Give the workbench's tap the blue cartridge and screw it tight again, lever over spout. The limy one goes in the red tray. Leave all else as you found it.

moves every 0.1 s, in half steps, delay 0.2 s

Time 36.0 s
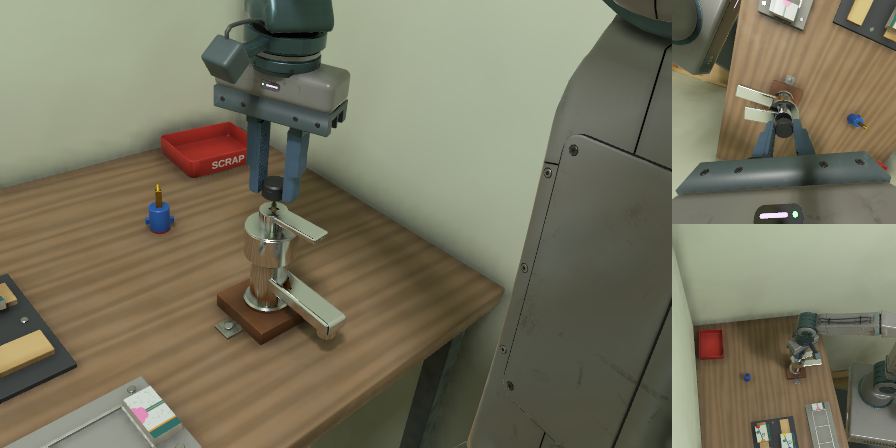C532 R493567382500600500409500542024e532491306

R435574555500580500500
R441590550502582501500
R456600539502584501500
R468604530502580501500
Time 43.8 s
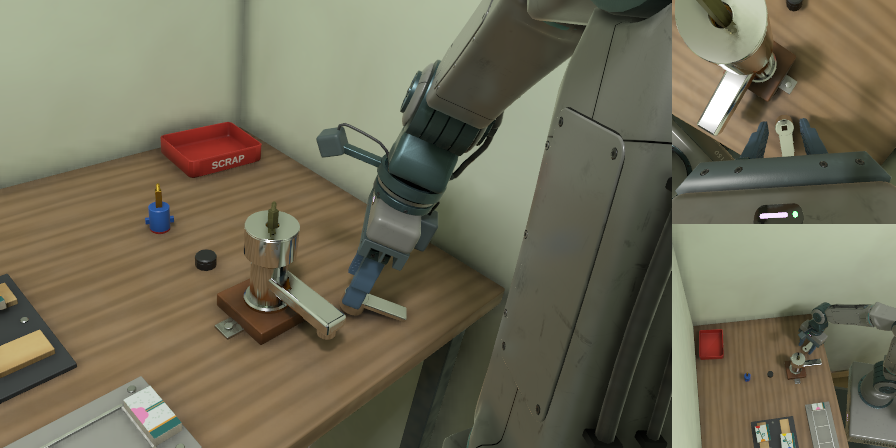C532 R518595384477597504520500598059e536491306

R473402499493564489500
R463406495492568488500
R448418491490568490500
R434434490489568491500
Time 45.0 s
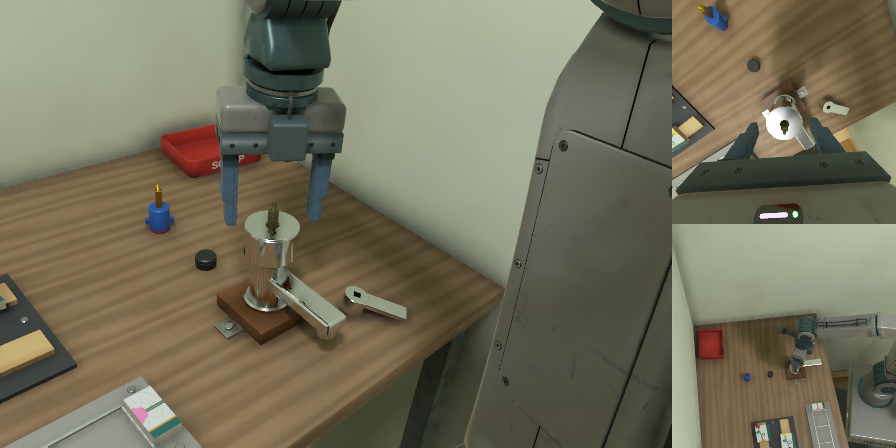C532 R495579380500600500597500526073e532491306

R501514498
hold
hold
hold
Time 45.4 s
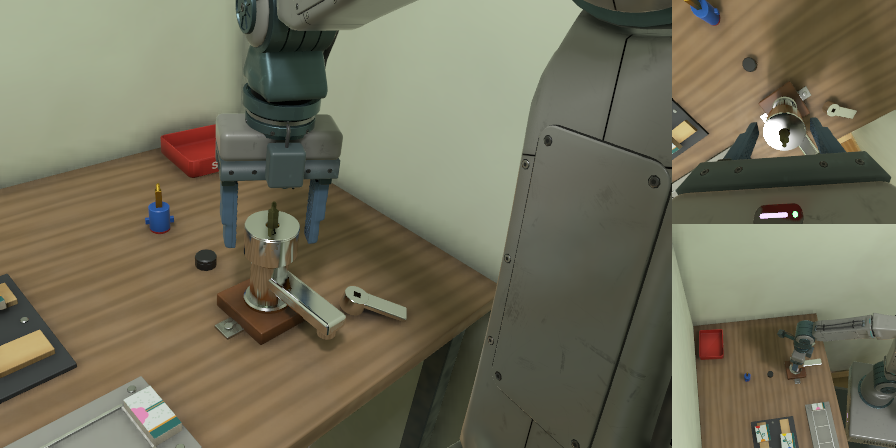C532 R495583380500600500597500526073e532491307

R500500500500500500460
R500500500500500500460
R500500500500500500460
R500500500500500500490
R500494500500500500490
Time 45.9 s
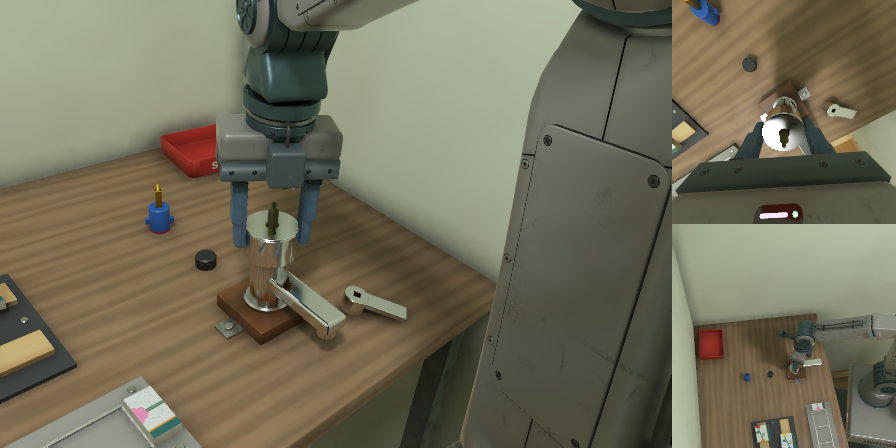C532 R495583380500600500597500526055e532491307

R500478500500500500490
R500458500
R500444500
R502438501
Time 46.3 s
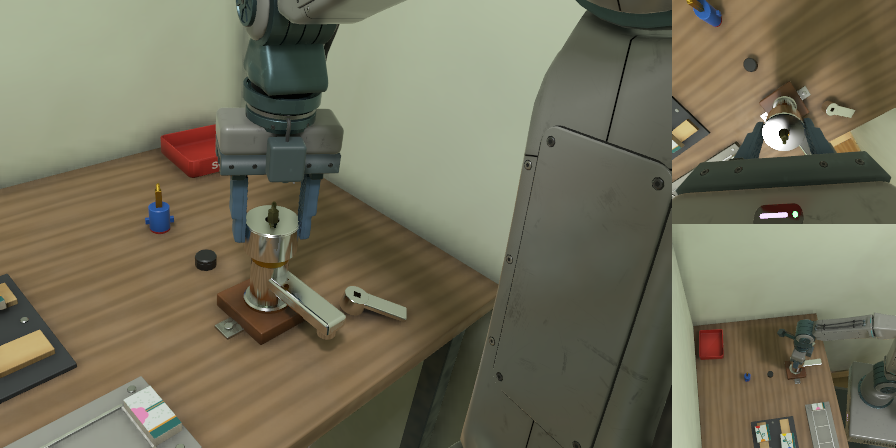C532 R495579380500600500597500526055e532491306

R502436501
R490444500500506500500
R467460496500522500500
R439484492500542500500
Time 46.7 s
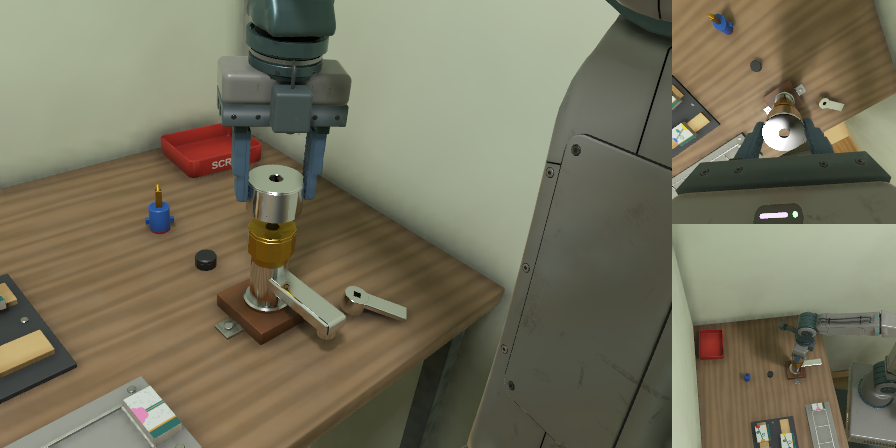C532 R494567380500600500597500525055e534490303

R417518492500564500500
R407550491499578502500
R415578493499582502500
R434594493499582502500
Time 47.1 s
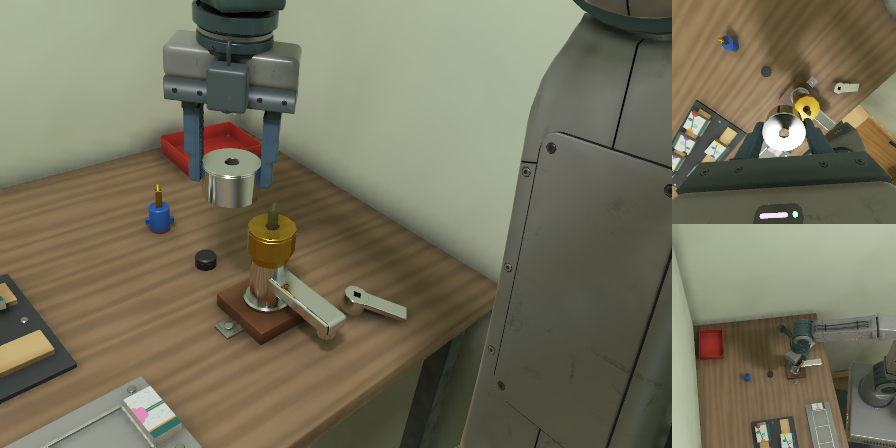C532 R479569379500600500599500485055e529491308

R455606495499584502500
R471606497500578503500
R486596499502564501500
R493576499502544501500
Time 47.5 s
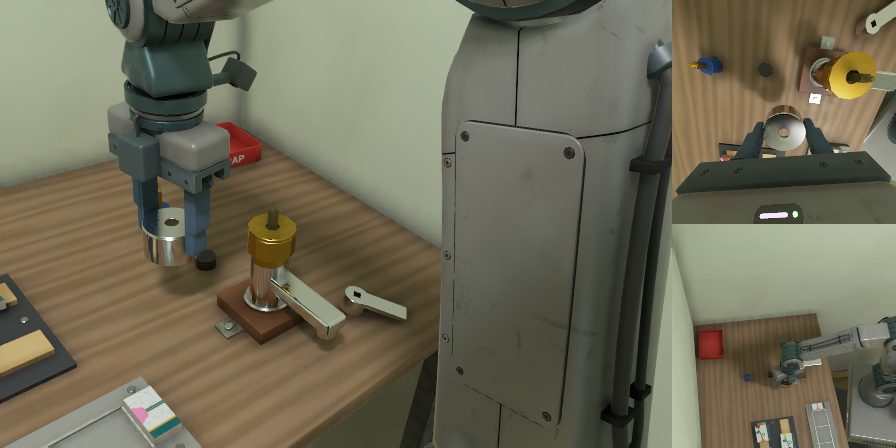C532 R469589378500600500575500434055e521494317

R497556500500524500500
R502538501
R502524501
R501514498
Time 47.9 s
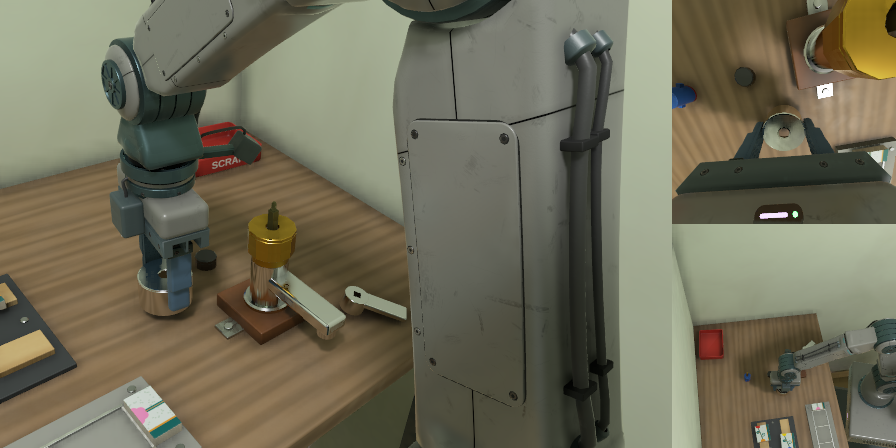C532 R468602378500600500559500419055e516496321

hold
hold
R500500500
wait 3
R500500500500500500518
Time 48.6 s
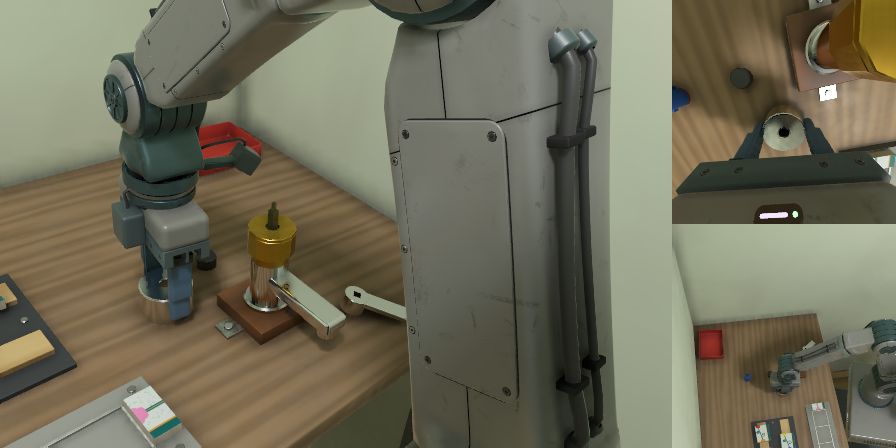C532 R468604378500600500559500420055e516496322

hold
hold
hold
R500494500
R500476500
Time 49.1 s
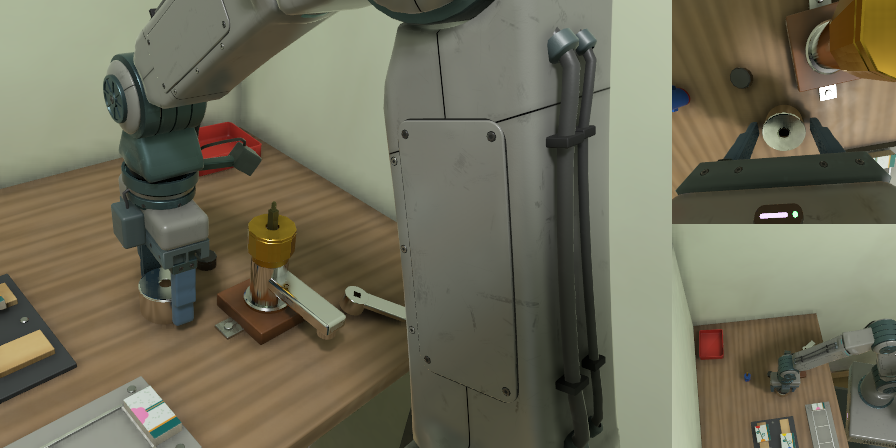C532 R468604378500600500559500420073e516496322

R506452499500502500500
R520424501500516500500
R540406504500532500494
R562404506500550500500
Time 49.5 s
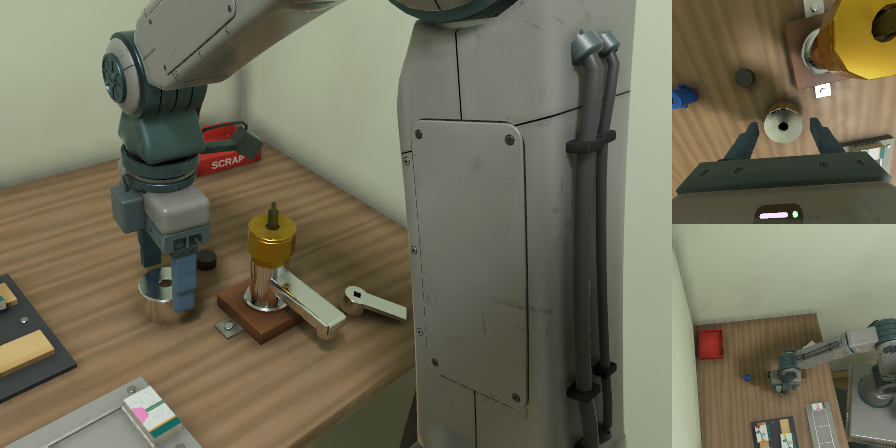C532 R469595378500600500556500417073e519494318

R578416509499562502500
R586434508499568502500
R585452509500568500500
R569482507498568499500
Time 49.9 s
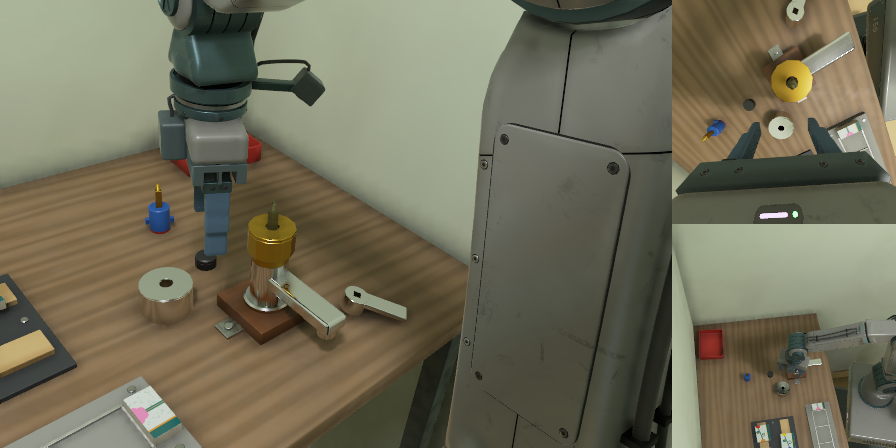C532 R484577379499600500519500402067e529491308

R550510505498566499500
R527534504500554500500
R509544502500540500500
R500538500500522500500
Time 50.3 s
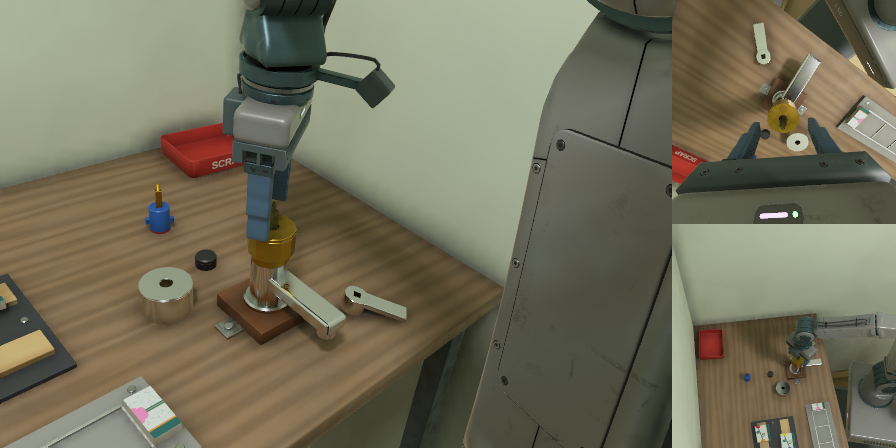C532 R495578380499600500475500403067e533491305

R499524502
R500510500
hold
hold
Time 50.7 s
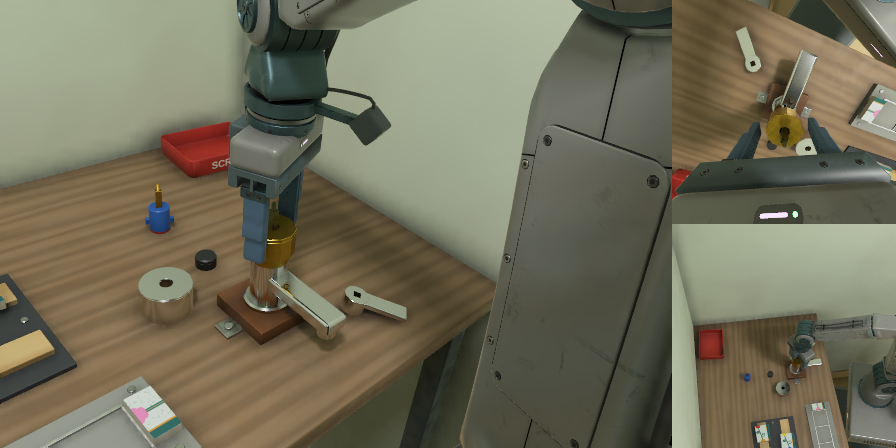C532 R495583380499600500465500406067e531491307

hold
R500500500500500500460
R500500500500500500460
R500500500500500500460
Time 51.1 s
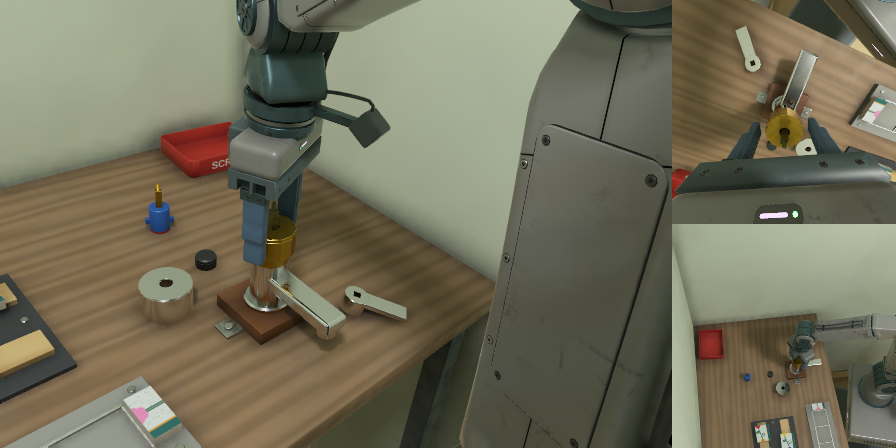C532 R495583380500600500466500406050e531491307

R502500501500500500490
R502500501500498500490
R502500501501488498490
R502500501501476498500
R502500501501460498500
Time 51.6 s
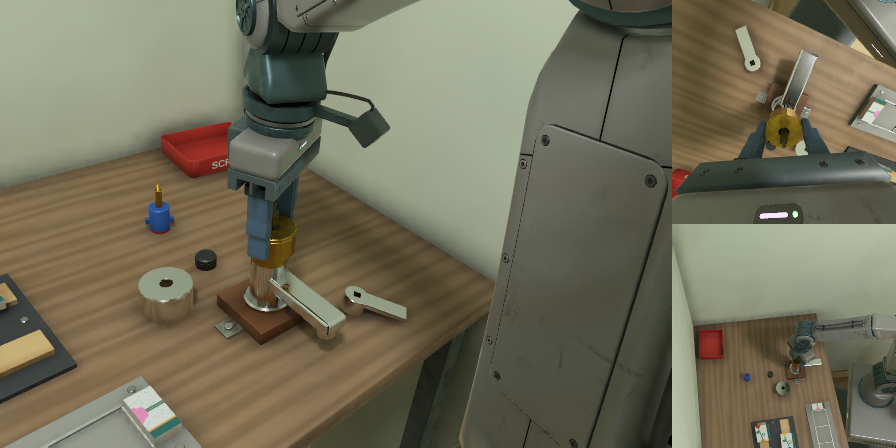C532 R495583380499600500468500405048e531491307

R502500501501444498500
R502500501501420498500
R502500501501400498500
R502498501501388498500
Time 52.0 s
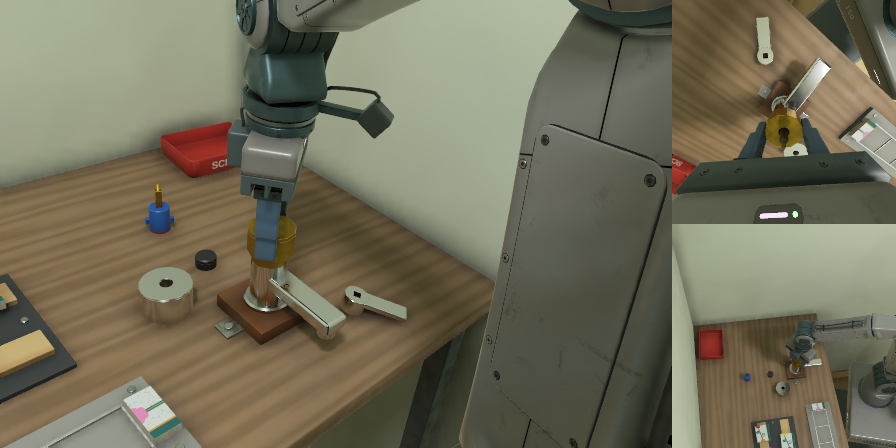C532 R495583380499600499506500400048e531491307

R502498501503386500500
R502498501503386500500
R500498503503386500500
R500498503503386500500
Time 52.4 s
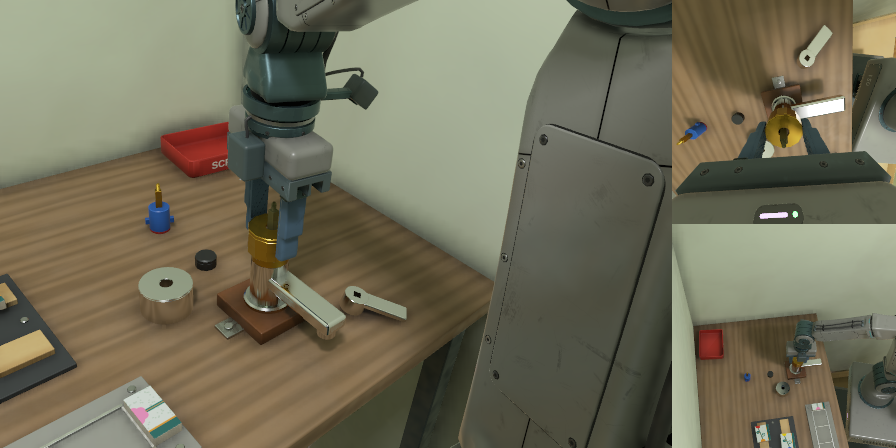C532 R495583380500600499575499434048e531491307

R500498503503386500500
R500498503503386500500
R500498503503386500500
R500498503502388501500
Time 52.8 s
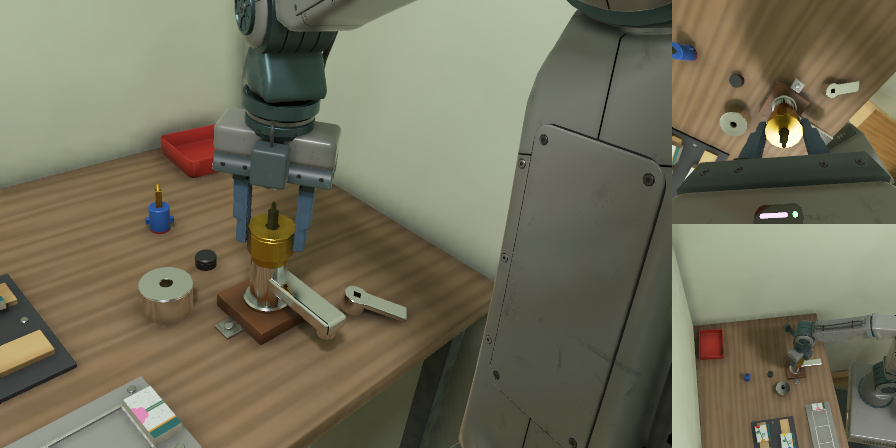C532 R495583380500600499600500507048e531491307

R499498504502388501500
R497500503502386501500
R497500503502386501500
R497500503502386501500
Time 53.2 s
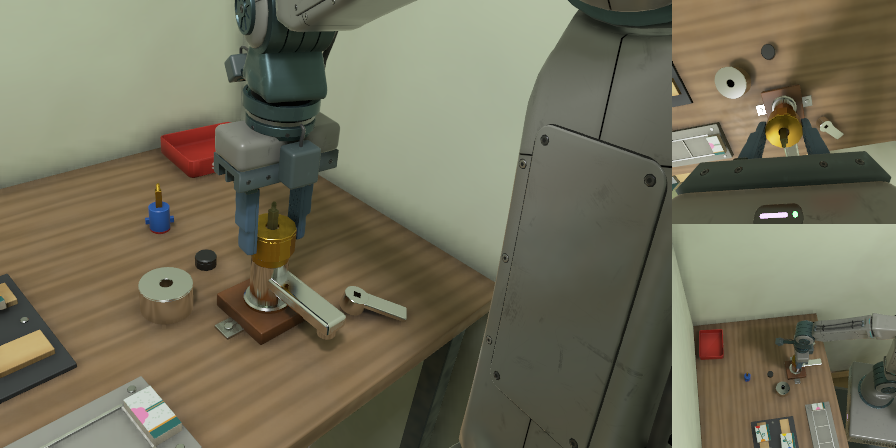C532 R495583380501600499565500576048e531491307

R497500503502386501500
R499500502502386501500
R499500502502388501500
R497500500502388501500
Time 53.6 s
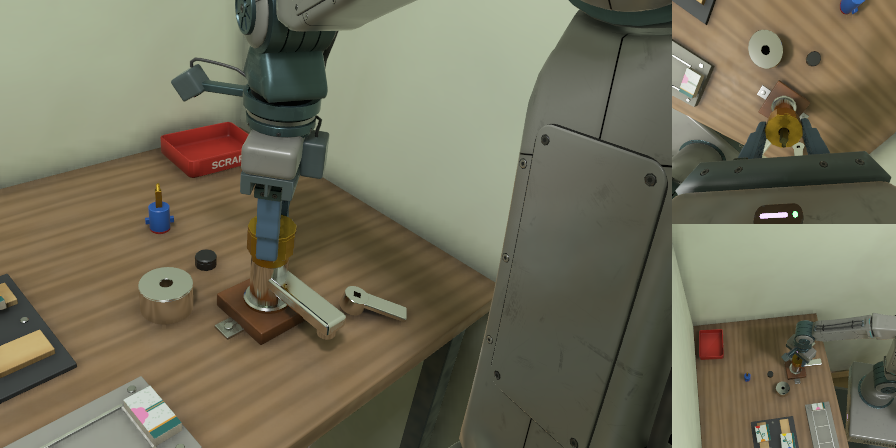C532 R495583380501600499491501600048e531491307

R497500500502386501500
R497500500502386501500
R497500500502386501500
R498500499502386501500
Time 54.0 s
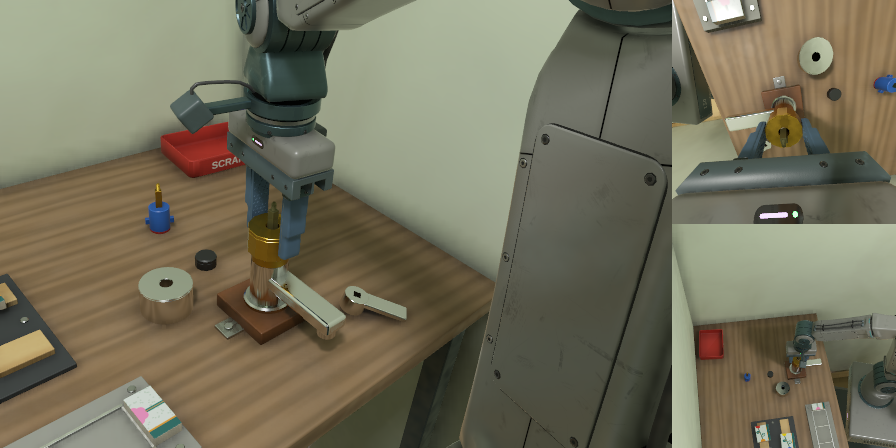C532 R495583380501600499423501564048e531491307

R498500499502396501500
R498500499502436501500
R500500500502476501500
R500500500502496501500
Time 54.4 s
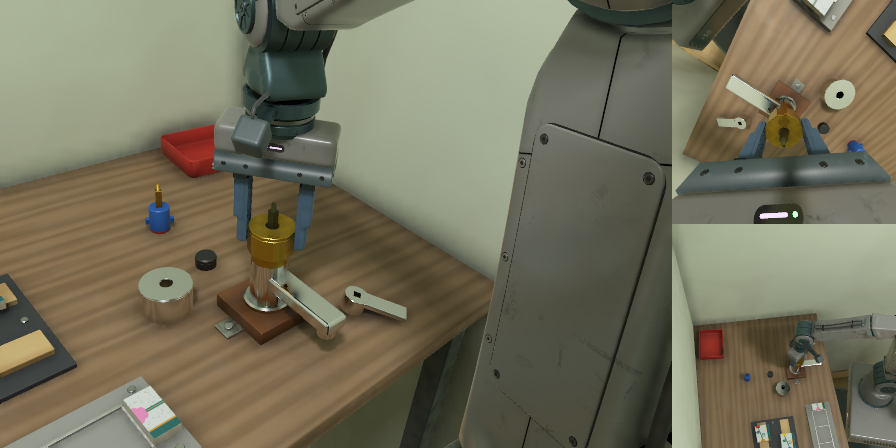C532 R495583380501600499400501502048e531491307

hold
hold
R498500499502512501510
R498500499502528501509
R500500500502562501500
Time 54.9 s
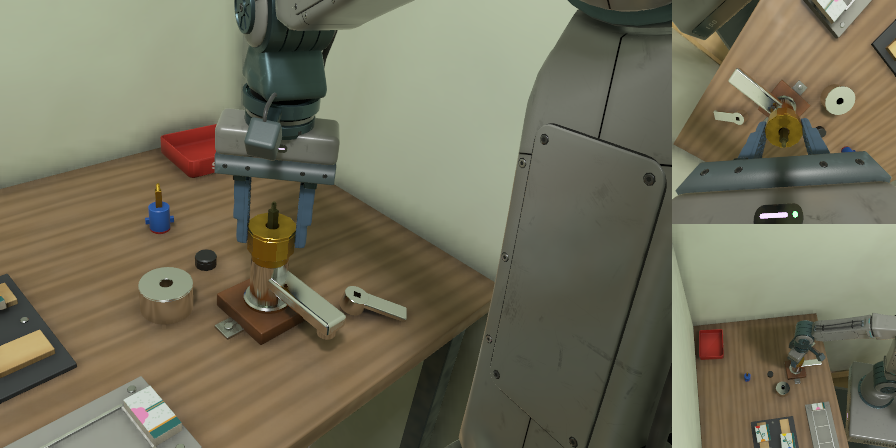C532 R495583380501600500400501501048e531491307

R502500501499592502500
R500500500499608502500
R500500500500610500500
R500498500500610500500
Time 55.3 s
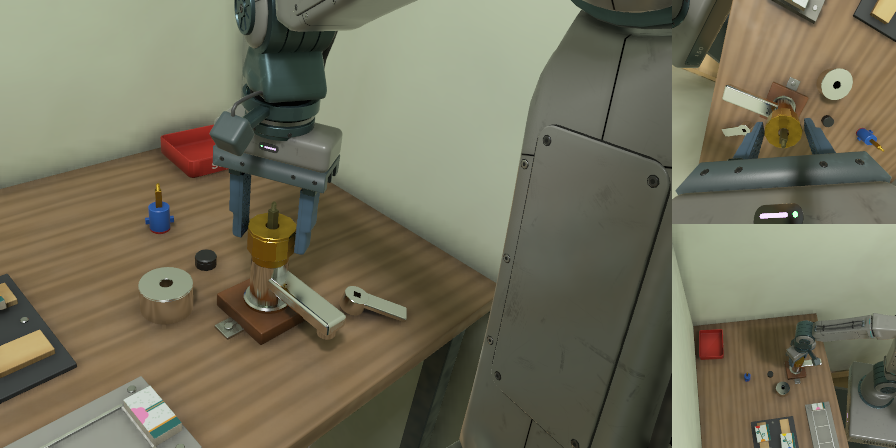C532 R495583380500600500412500547057e531491307

R500500500499610502500
R500500500499612502500
R500500500500612500500
R500500500500610500500
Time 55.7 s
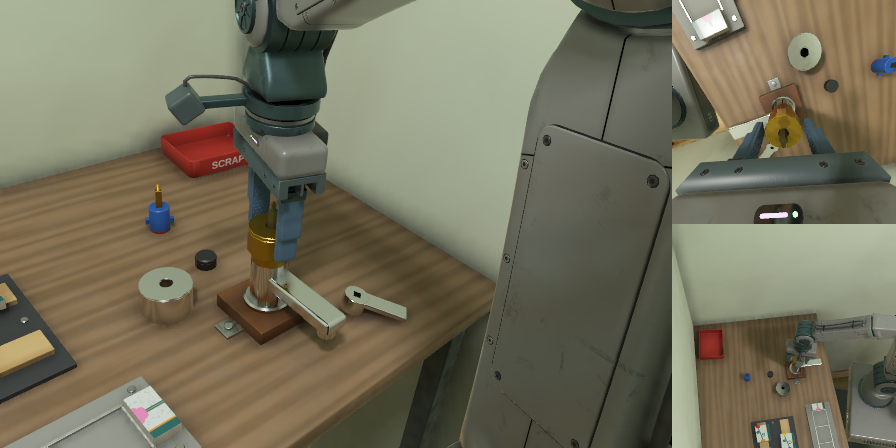C532 R495583380500600500470500595057e532491307

R500500500499610502500
R500500500499612502500
R500500500499612502500
R500500500500610500500
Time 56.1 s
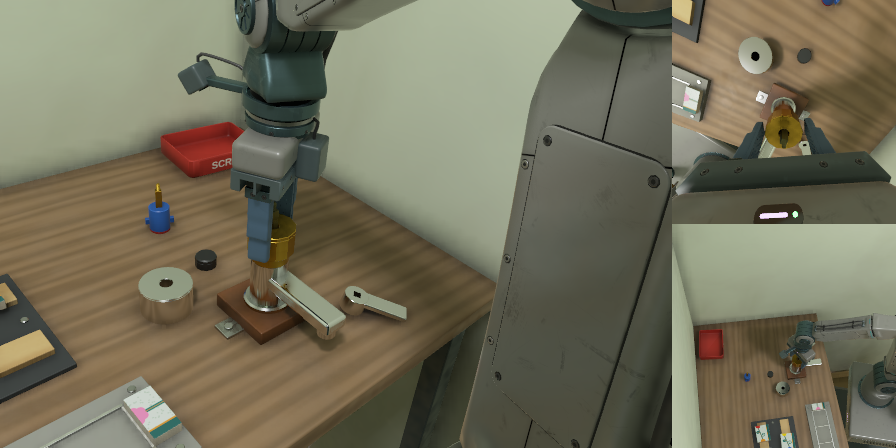C532 R495583380500600500546500589057e532491307

R501500498500610500500
R500500500499610502500
R500500500499612502500
R500500500499612502500
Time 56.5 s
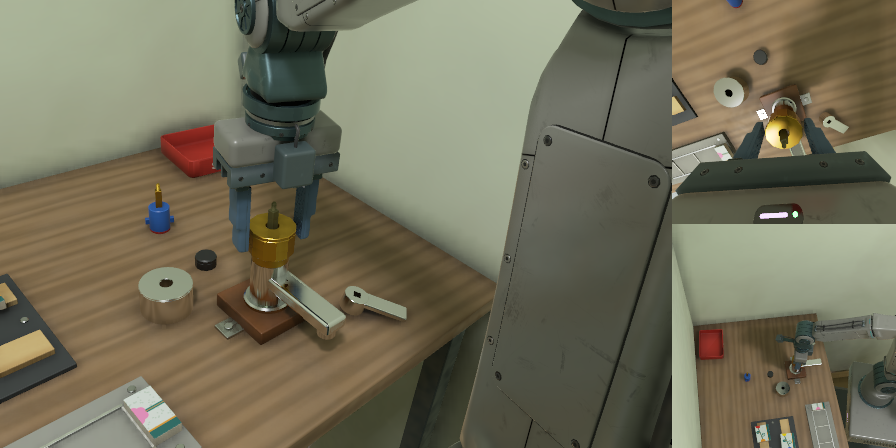C532 R495583380500600500595500531057e532491307

R500500500499610502500
R500500500499610502500
R500500500500612500500
R500500500500612500500
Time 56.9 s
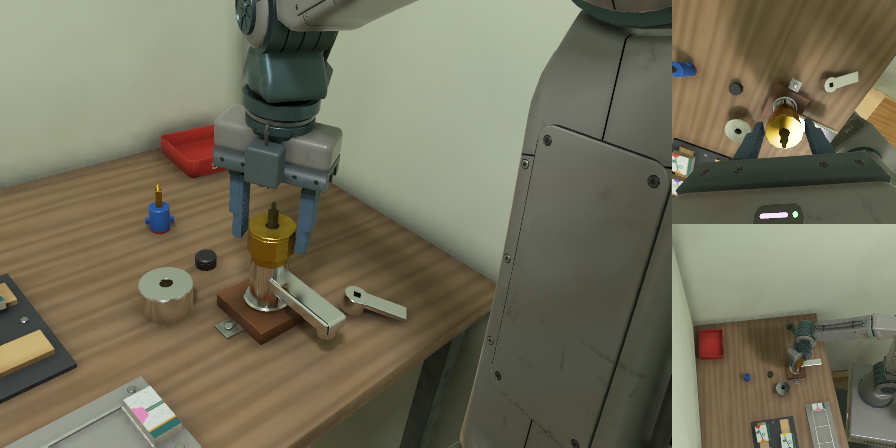C532 R495583380500600500590500456057e532491307

R500498500499610502500
R500500500499610502500
R500500500499610502500
R500500500500612500500
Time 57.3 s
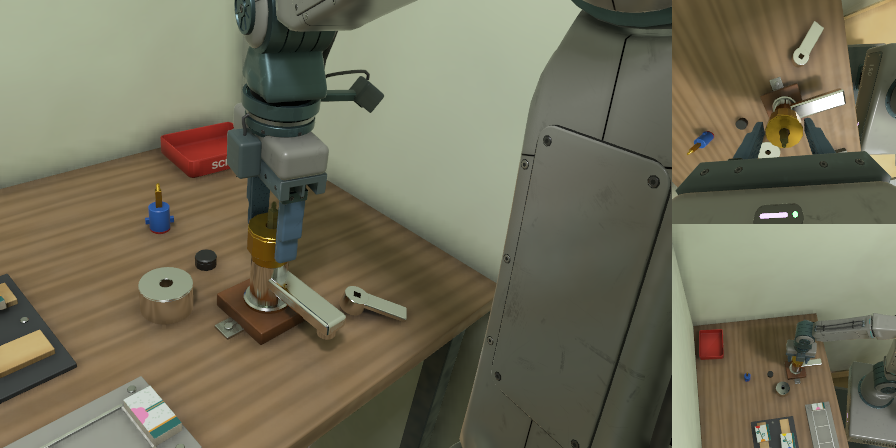C532 R495583380500600500533500405057e532491307

R500500500500606500500
R500500500500580500500
R500500500500548500460
R500500500500516500460
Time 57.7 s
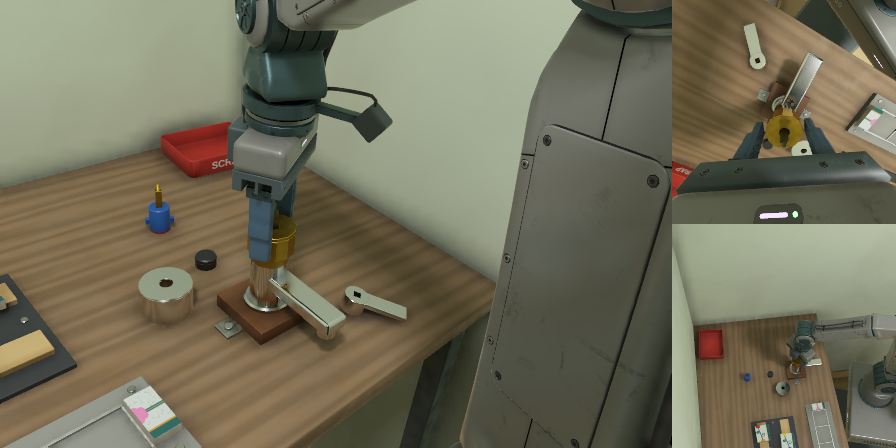C532 R495583380500600500460500409057e531491307

R500500500500488500460
R500500500500448500490
R500500500500410500490
R500500500500390500490
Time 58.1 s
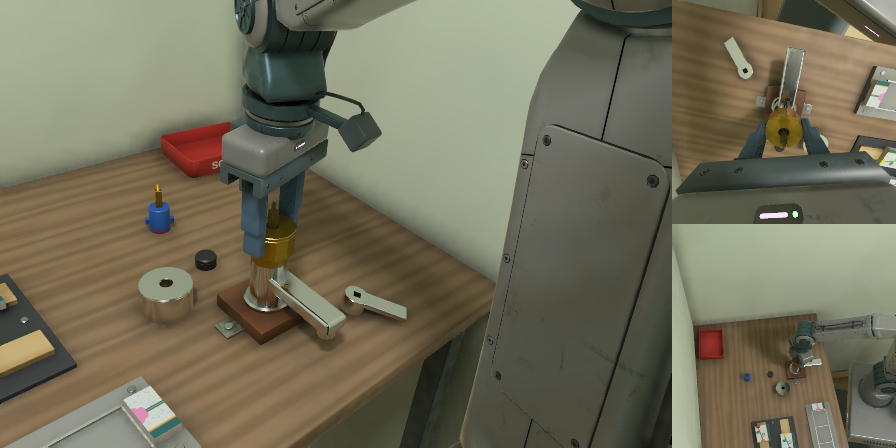C532 R495583380500600500454500411048e531491307

R502500501501386498500
R502500501501386498500
R502500501501384498500
R502500501503384500500
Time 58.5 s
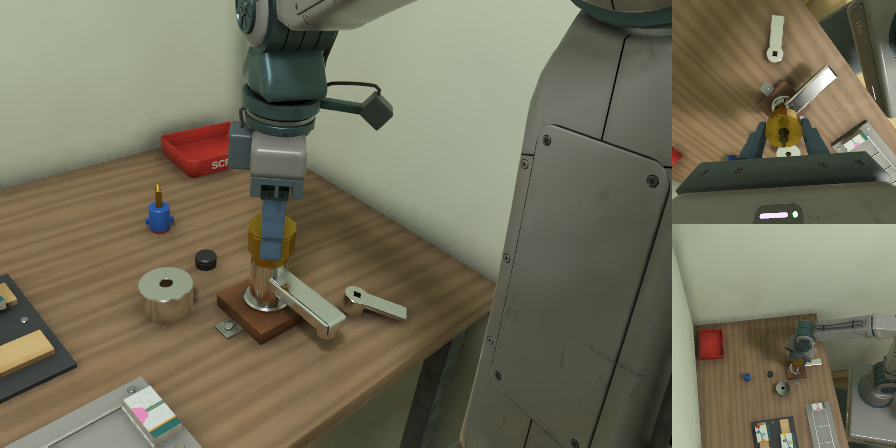C532 R495583380500600500527500404048e531491307

R502500501503386500500
R500500503503386500500
R500500503503386500500
R500500503503386500500
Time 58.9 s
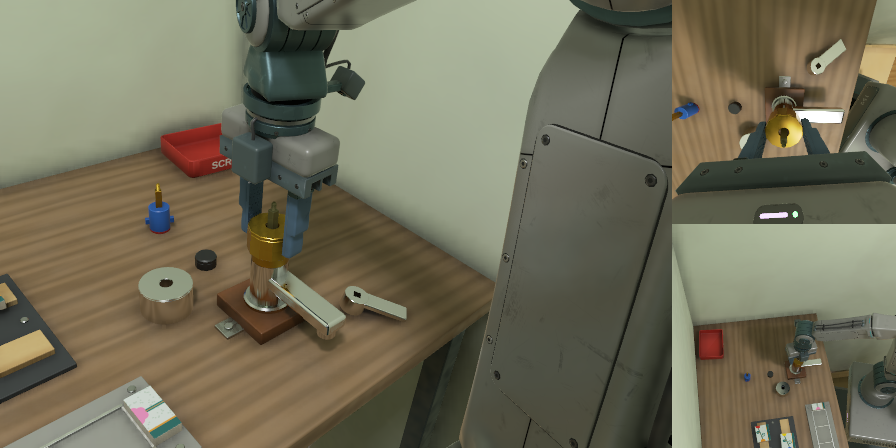C532 R495583380500600499588500453048e531491307

R500500503503386500500
R500500503503384500500
R499500502504384501500
R499500502504386501500
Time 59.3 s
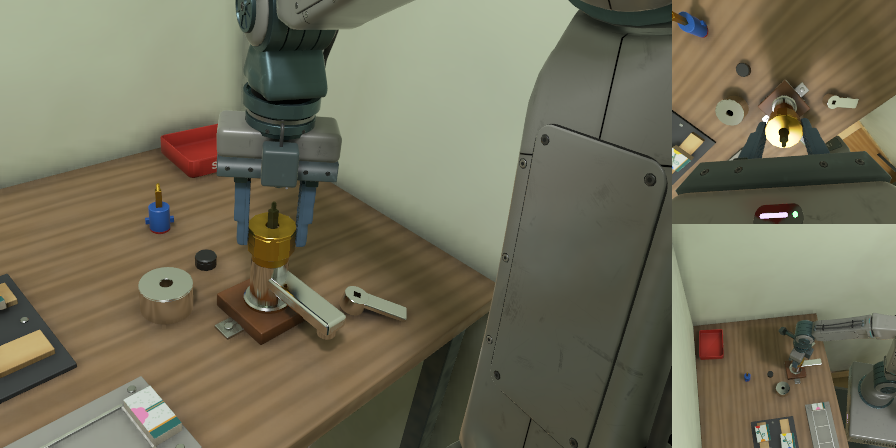C532 R495583380500600499595500531048e531491307

R499500502503386500500
R499500502503386500500
R499500502503384500500
R499500502503384500500
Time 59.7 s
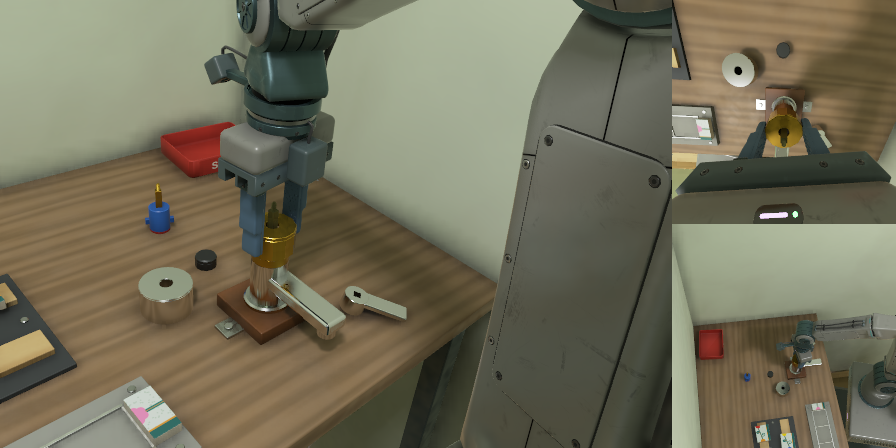C532 R495583380500600499544501590048e532491307

R499500502503386500500
R499500502503386500500
R499500502503386500500
R499500502503384500500
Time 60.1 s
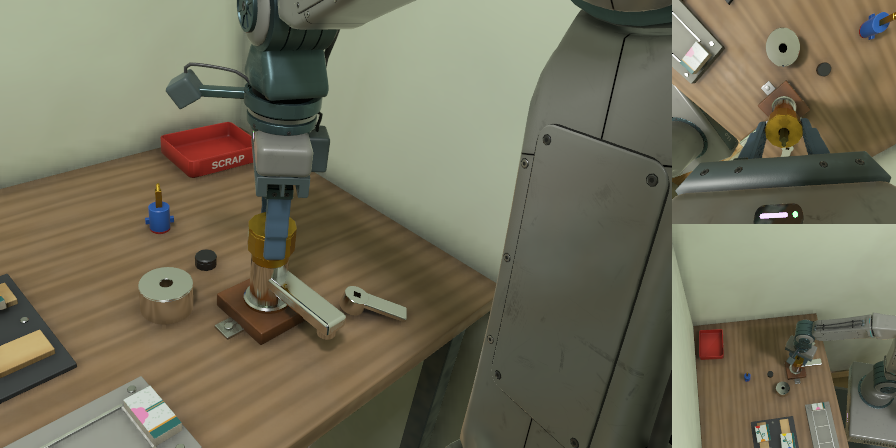C532 R495583380500600499466501594048e531491307

R499500502503384500500
R499500502503386500500
R500500500503394500500
R500500500502430501500
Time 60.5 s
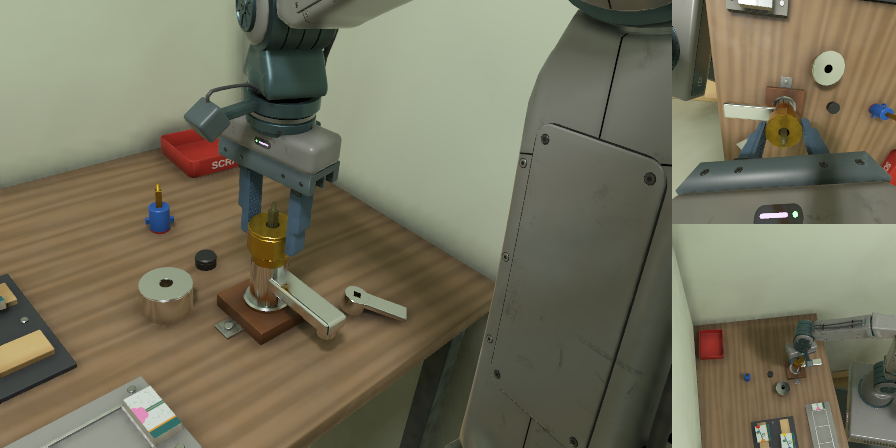C532 R495583380500600499408501540048e531491307

R500500500502470501500
hold
hold
R500500500502512501510
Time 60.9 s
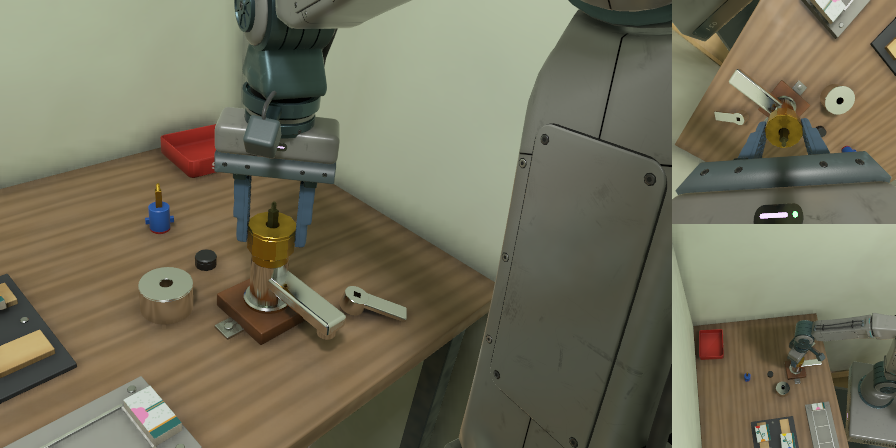C532 R495583380501600499400501500048e531491307

R500500500502530501509
R500500500502562501500
R500500500502590501500
R500500500499606502500
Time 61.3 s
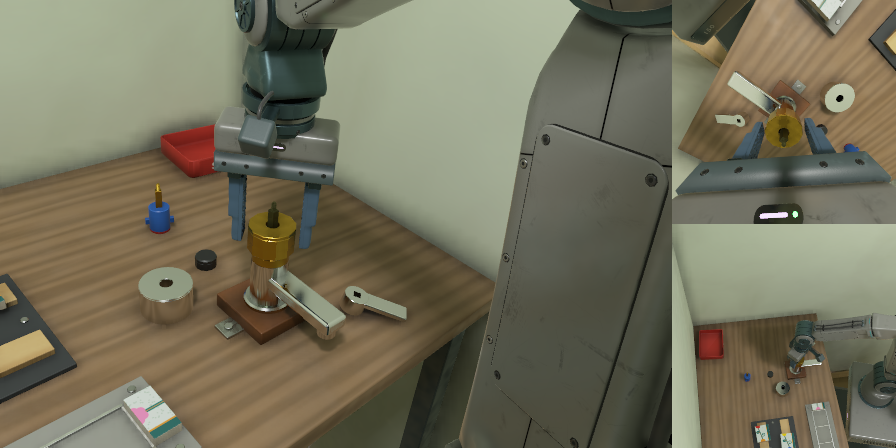C532 R495583380500600500401500514057e532491307

R500500500499610502500
R500500500499612502500
R500500500500612500500
R500500500500612500500
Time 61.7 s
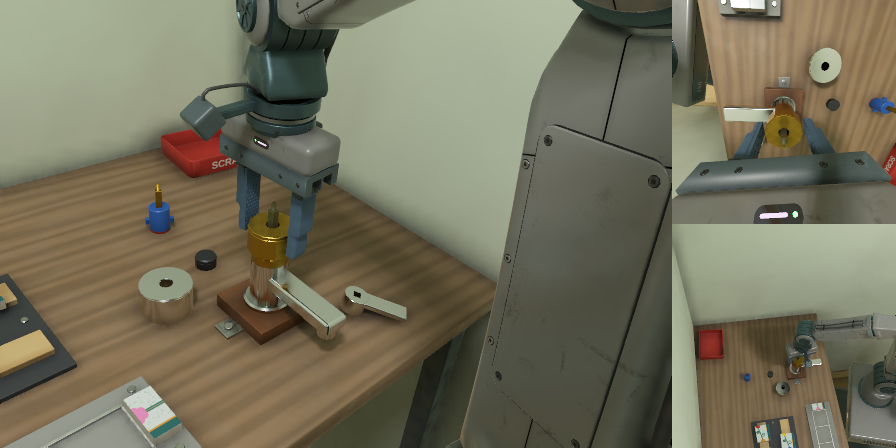C532 R495583380500600500436500577057e532491307

R500500500500610500500
R500500500499610502500
R500500500499612502500
R500500500499612502500
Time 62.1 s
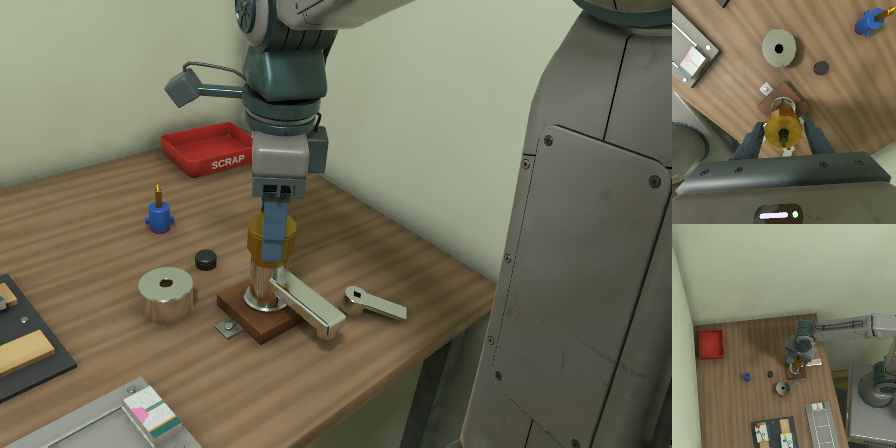C532 R495583380500600500508500600057e532491307

R500500500500610500500
R500498500499610502500
R500500500499612502500
R500500500499612502500
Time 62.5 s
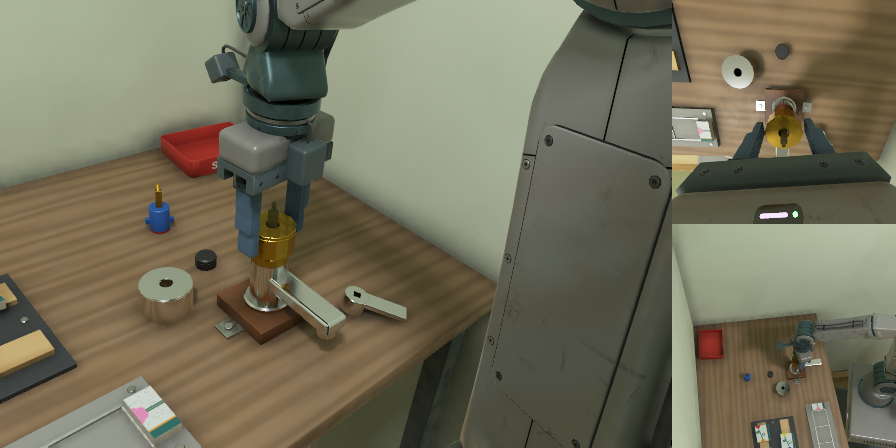C532 R495583380500600500576500565057e532491307

R500500500500610500500
R500500500500610500500
R500500500499610502500
R500500500499612502500
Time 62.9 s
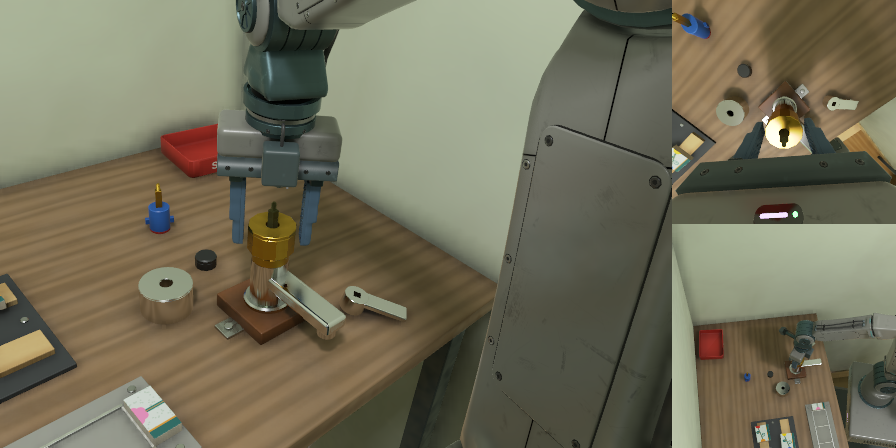C532 R495583380500600500600500493057e532491307

R500500500499612502500
R500500500500610500500
R500500500500610500500
R500500500499612502500
